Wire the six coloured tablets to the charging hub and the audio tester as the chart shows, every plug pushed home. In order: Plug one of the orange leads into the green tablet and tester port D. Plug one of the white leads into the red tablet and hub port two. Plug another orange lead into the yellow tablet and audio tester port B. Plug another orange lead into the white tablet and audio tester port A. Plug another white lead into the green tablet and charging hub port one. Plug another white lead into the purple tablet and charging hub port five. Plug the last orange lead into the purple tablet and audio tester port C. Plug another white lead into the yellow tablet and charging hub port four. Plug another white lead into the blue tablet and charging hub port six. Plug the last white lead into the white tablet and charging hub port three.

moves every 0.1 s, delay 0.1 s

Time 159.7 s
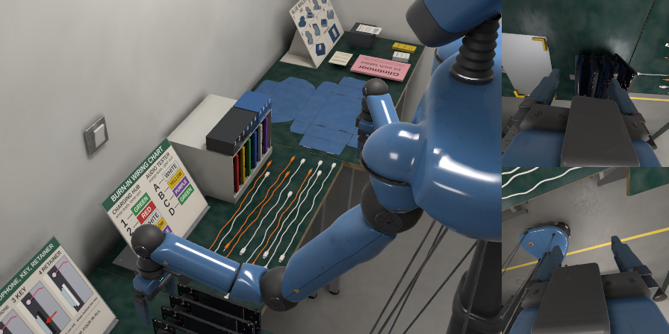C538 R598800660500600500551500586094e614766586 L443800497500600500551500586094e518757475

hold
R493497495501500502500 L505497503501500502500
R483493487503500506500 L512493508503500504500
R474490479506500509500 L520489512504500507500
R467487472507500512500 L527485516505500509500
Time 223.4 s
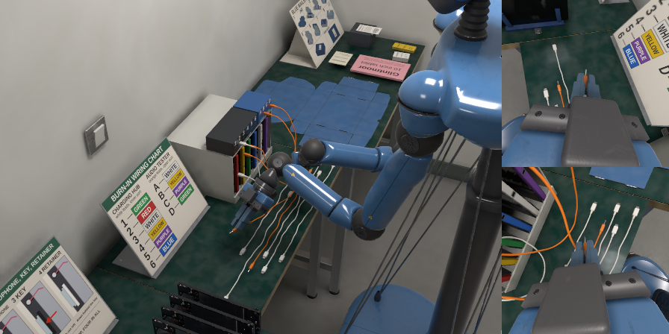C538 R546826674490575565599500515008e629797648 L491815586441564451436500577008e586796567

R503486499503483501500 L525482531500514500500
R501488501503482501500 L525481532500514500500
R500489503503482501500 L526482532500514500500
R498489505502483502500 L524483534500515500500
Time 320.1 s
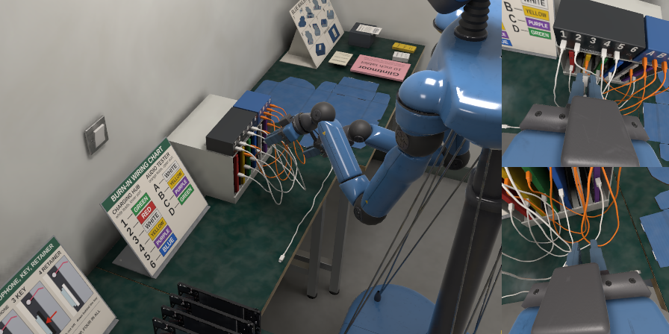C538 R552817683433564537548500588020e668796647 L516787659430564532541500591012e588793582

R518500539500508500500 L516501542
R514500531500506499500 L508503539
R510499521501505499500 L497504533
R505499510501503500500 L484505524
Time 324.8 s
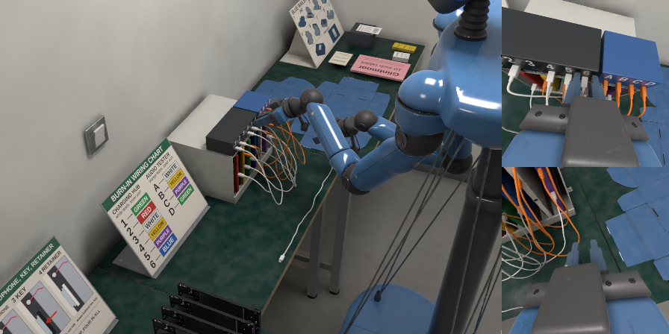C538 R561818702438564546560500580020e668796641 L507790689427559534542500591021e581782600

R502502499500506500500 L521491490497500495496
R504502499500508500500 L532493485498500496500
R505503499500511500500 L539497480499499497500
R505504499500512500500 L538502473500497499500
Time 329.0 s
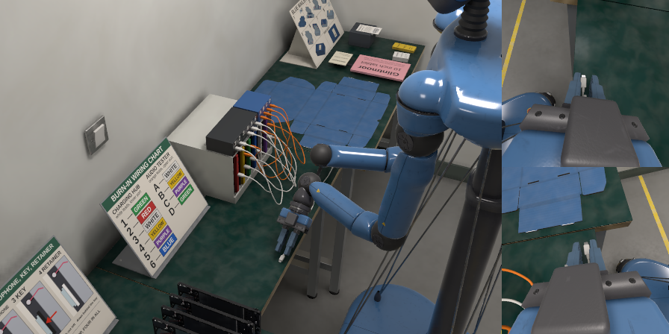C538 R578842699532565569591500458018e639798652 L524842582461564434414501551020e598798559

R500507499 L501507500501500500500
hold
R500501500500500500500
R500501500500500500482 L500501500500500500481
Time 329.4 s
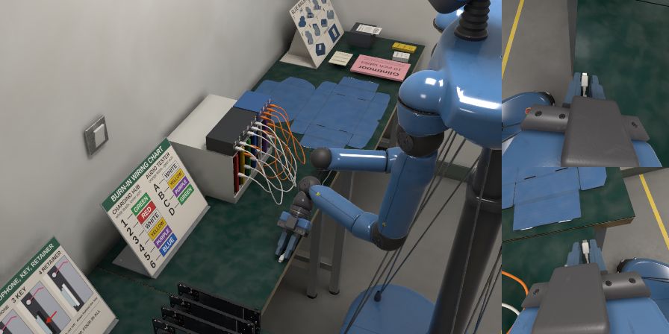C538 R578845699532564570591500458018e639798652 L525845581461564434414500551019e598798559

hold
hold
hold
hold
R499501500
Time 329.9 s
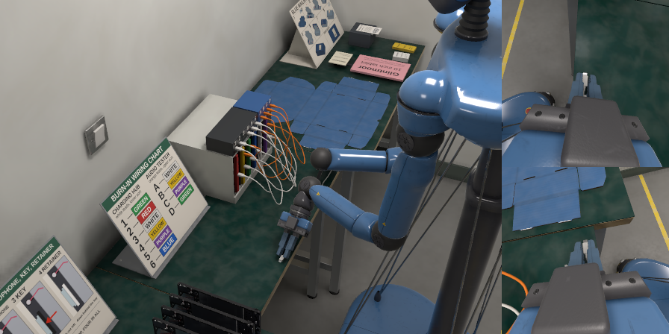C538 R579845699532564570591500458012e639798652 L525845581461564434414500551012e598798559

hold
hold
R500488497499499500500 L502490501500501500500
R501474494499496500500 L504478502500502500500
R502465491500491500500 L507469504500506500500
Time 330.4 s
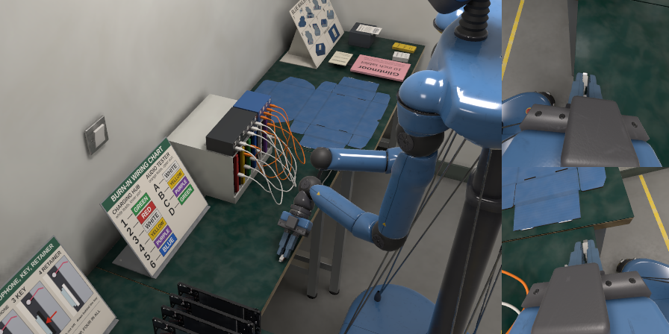C538 R578843699531565570591500459011e640798652 L525843582461564434414500551012e599798559

R502463489501486500500 L509464507500511500500
R499470490501483500500 L508463510500514500500
R495480493501482500500 L505466513499515500500
R492486496500482500500 L500470517499516500500
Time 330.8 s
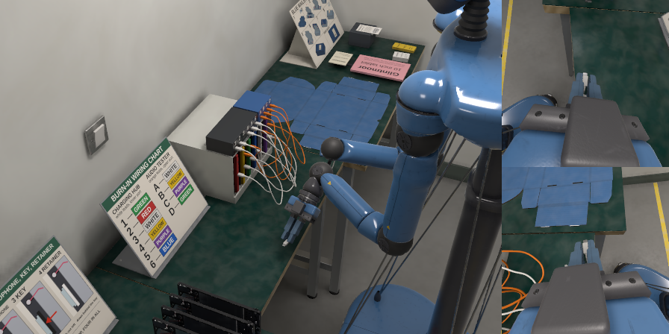C538 R579828694517565574598500478011e648799651 L528828585451565441423500564012e602799554

R490490497500482500500 L497473519500516500500
R489493497501482500500 L495475521500515500500
R490494497500482500500 L494477523500515500500
R490495497500482500500 L494479524500515501500
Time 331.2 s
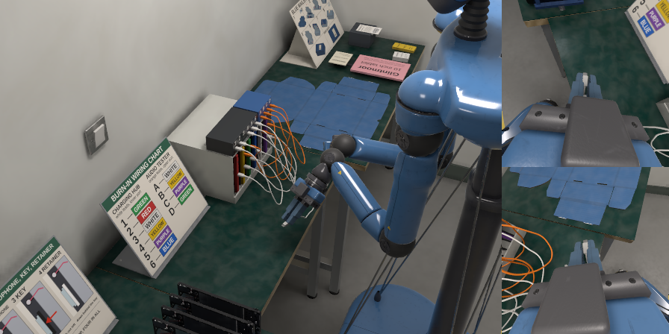C538 R574824693496564576600500506011e656798651 L528816593439565455441500580012e603799553

R490496498500482500500 L494480525500516501500
R490497498500482500500 L493480526500516500500
R489498498500481501500 L494481527500515500500
R488499498500481501500 L495483529500516500500
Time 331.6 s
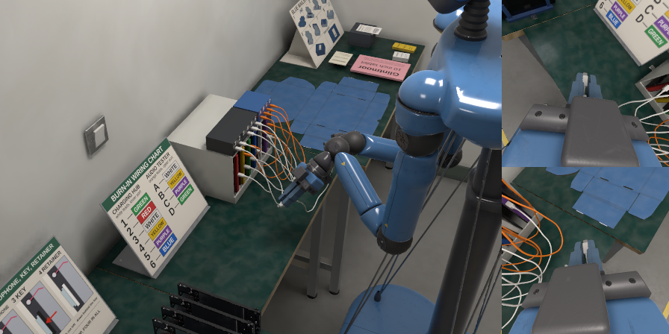C538 R569822691472565571593500537011e666797651 L524805606429564473464500593012e601798558

R489499498500482500500 L495484530500516500500
R489499498500482500500 L496485531500515500500
R487499498500482500500 L497485532501515500500
R487499499500482500500 L498487534501516500500
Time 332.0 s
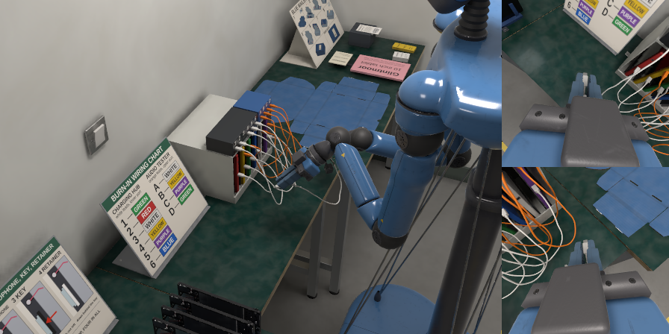C538 R565821691455565562581500559011e670796650 L523799618424564488485501599012e599798562

R486499499500482501500 L498488536500516500500
R484498499500483501500 L499489536500516500500
R483498501500483500500 L499489536500516500500
R478499503500482500500 L499489537501516500500
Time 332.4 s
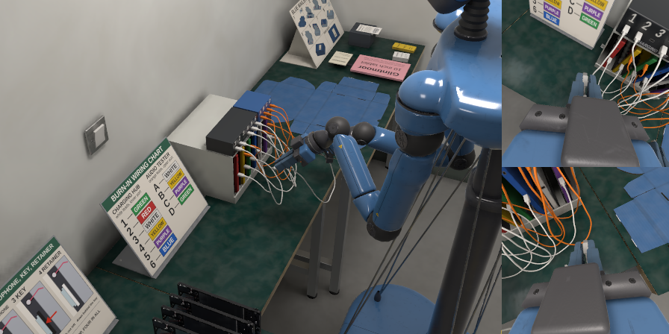C538 R557821690439564546560500580011e670796645 L522793636424564509512500599012e595797570

R473499506500484500500 L499490537501515500500
R465499512500489500500 L496491537500515500500
R459499517500495500500 L490492537500514500500
R457500519 L480498531500510500500
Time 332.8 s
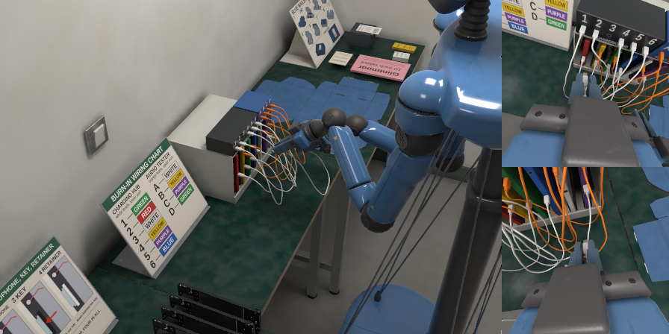C538 R543820694430564532542500591011e655798648 L520789652428564526535500594012e591794578

R457500518 L471503524500505500500
R459499509 L468505518501502500500
R463499500 L469504514
R471499497 L476502510
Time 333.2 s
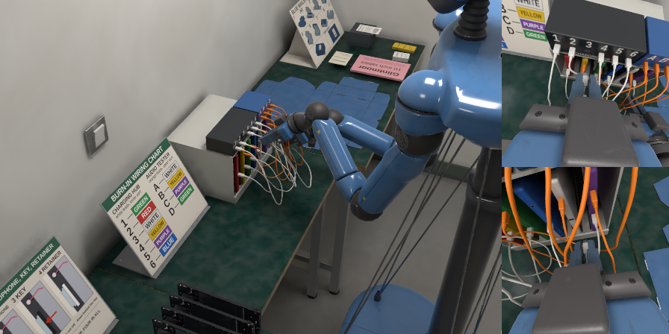C538 R527821700430564532542501591011e641798654 L509790662430564532541500591012e585791584

R479498499 L483500506
R488499500 L491499504
R496500500 L496500501
hold
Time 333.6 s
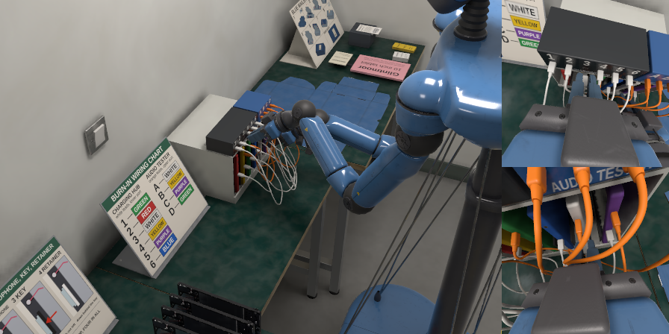C538 R516821700431564532542500591011e632797656 L501790666430564532542500591012e581789587

hold
hold
R495499501 L496499501
R491499503 L492499503
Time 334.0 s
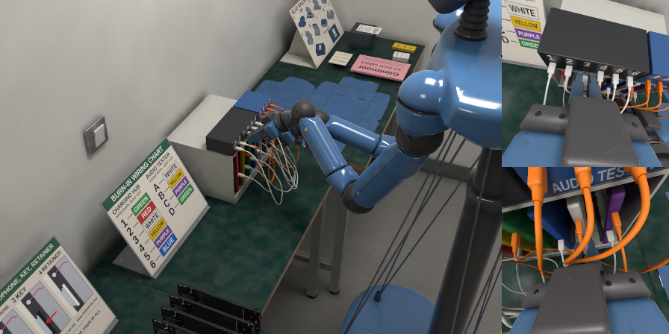C538 R516820700430564532542501591011e632797656 L501790666430564532541500591012e581789587

R491500503501499501500 L492500503500500501500
R492500503501500502500 L493500503501500502500
R492499504501500503500 L492500503502500503500
R490499505502500504500 L490500504502500504500
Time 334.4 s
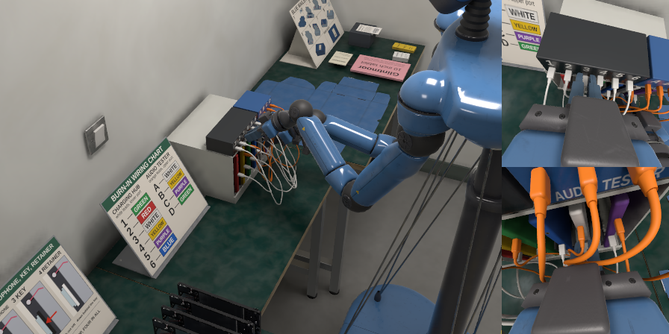C538 R514820700429563532542500591011e630796657 L499790667429563532541500591012e579788588

R488499506502500505500 L489499505502500505500
R488498506502500505500 L488499506502500505500
R489498505
hold
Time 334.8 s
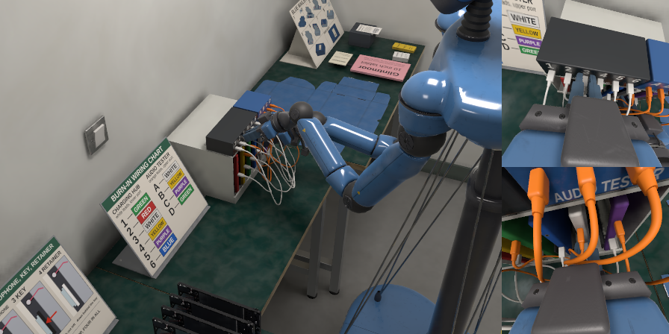C538 R513821701427560533542500591011e630796657 L497790667427560533541501591012e580788588

hold
hold
hold
hold
R495499502 L495500503
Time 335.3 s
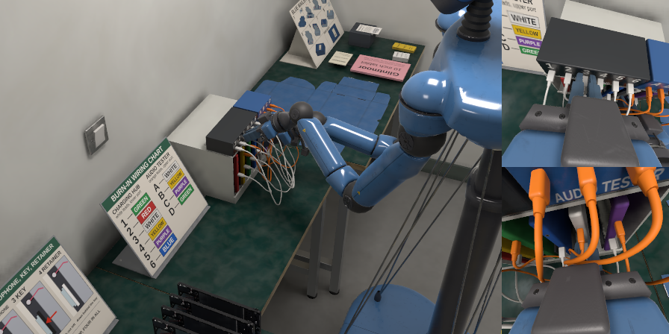C538 R513820701427560533542500591011e630796657 L497790667427560533541501591012e580788588

R499499500501500502510 L499500501501500501510
R500499500500500501509 L500500501501500500509
L499500501
L499500500
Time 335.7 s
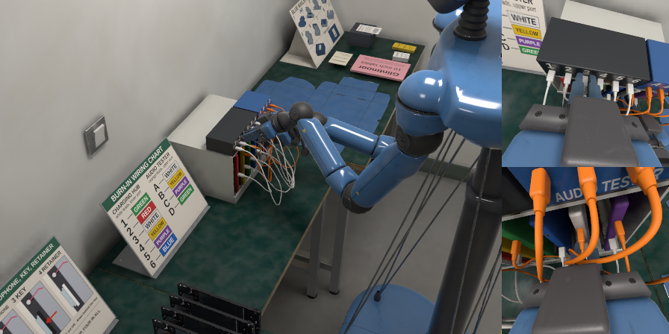C538 R513820701427559533542501591013e631797657 L497790667427560533541500591022e580789587

hold
hold
R501499499500500499500 L501499499
R509495495499500497500 L506497497499500499500
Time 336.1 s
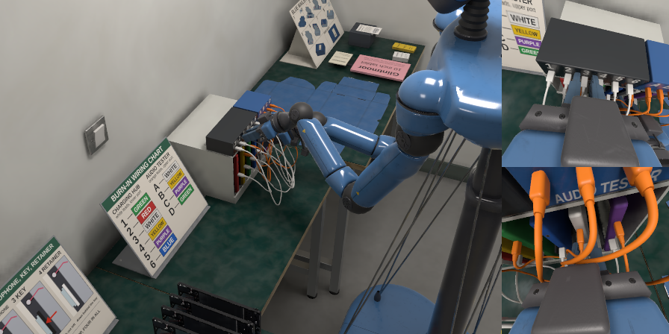C538 R513820701426559533542501591020e631797657 L497790667427559533541500591021e580789587

R519492491498500495500 L512494495498500497500
R529493486498500496500 L519492492498500496500
R537495483499500498500 L524493489499500496500
R542497481 L528496486
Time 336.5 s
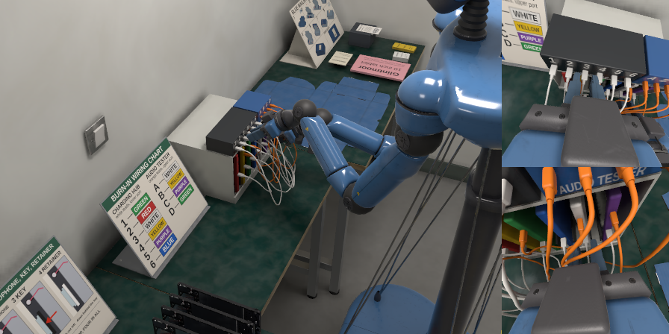C538 R520818697430563532542500591020e636798655 L502788665429563532541500591021e582789587

R543499480 L531499483
R544499481 L528500479499500500500
R543497485 L523501475
R538488499 L514502470
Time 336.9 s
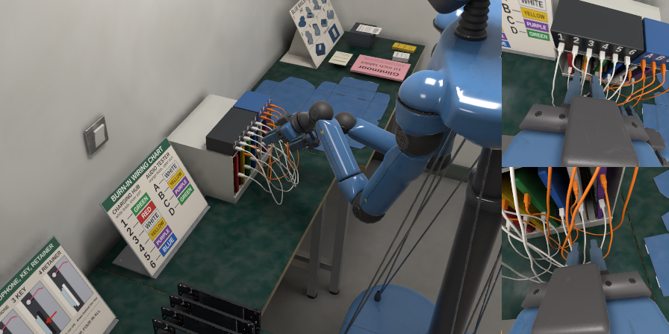C538 R540817689430564532542500591020e656798649 L515787657430564532541500591021e588793580

R532479514500500500509 L506502467500500500510
R522474527 L500502466
R512472535 L495502466
R508471538 L493502465
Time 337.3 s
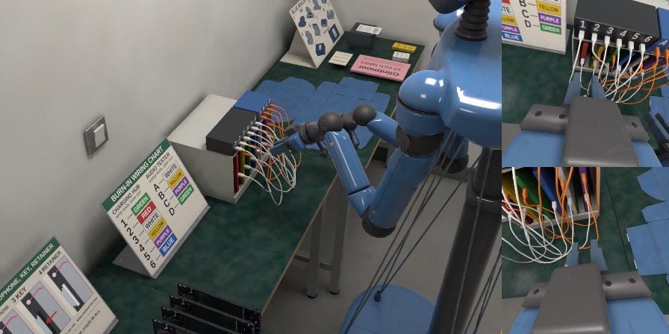C538 R554809693430564532542501591028e664797643 L519787643430564532542500591024e593797569

R508471538 L493502466
R508471537 L494502468
R508472534 L496501472
R506479526 L497501480
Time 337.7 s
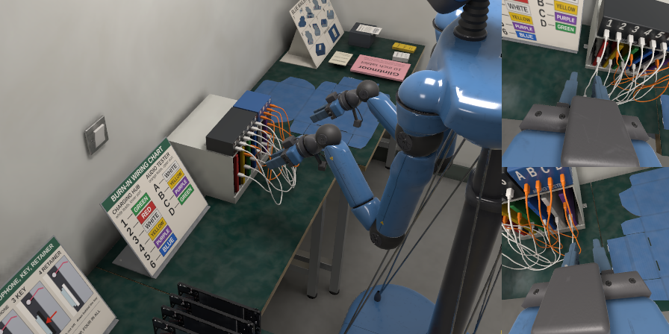C538 R558796710430564531541501591029e652798647 L516788628431564532542500591031e598798559

R504486518 L498501487
R502493510 L499500493
R501497504 L499500497
R500499501
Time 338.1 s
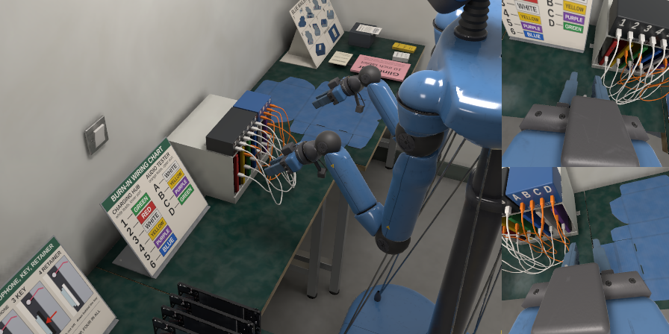C538 R560789719430564532542501591029e646798653 L515789622430564532542500591031e600798556

R500499500 L500500499
hold
hold
hold
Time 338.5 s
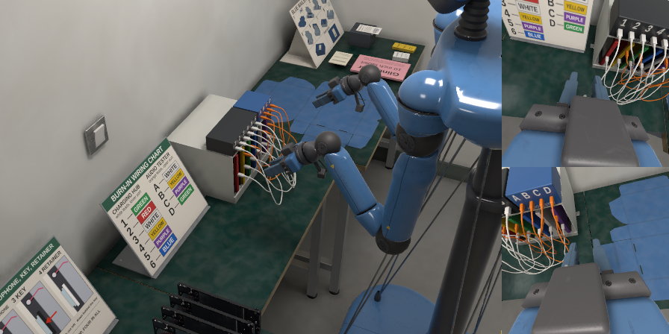C538 R560789719430564532542500591029e646798653 L515789621430564532542500591031e600798556

hold
hold
hold
hold
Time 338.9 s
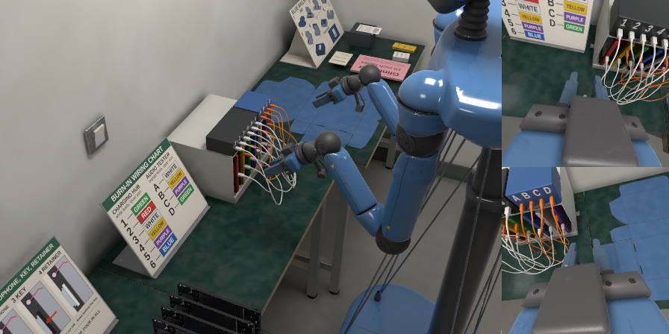C538 R560789719430564532542500591029e646798653 L515789621430564532542500591031e600798556

done
